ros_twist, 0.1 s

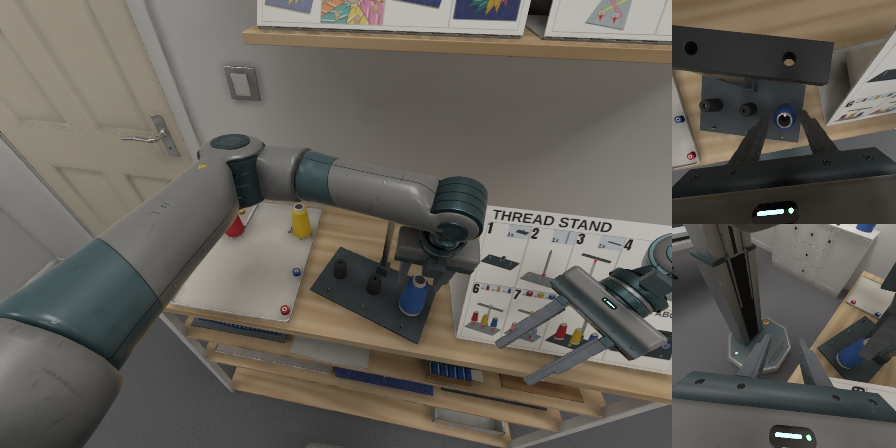R 332 -270 146, -35 69 -64, 89 45 0, 49. L 488 -134 118, 21 -3 -98, -14 -99 0, 60. Base. Head 6 45. Camera 136 5 627, 70 8 -71, 10 -99 0

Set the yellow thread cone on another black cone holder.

right_twist: {linear: {x: 0.000, y: 0.000, z: 0.000}, angular: {x: 0.00, y: 0.00, z: 0.00}}
right_gripper: {position: 0.049}
left_twist: {linear: {x: 0.067, y: 0.170, z: 0.076}, angular: {x: 0.00, y: 0.00, z: 0.00}}
left_gripper: {position: 0.060}
cmd_vel: {linear: {x: 0.000, y: 0.000}, angular: {z: 0.00}}
head: {pan: 0.00, tilt: 0.00}
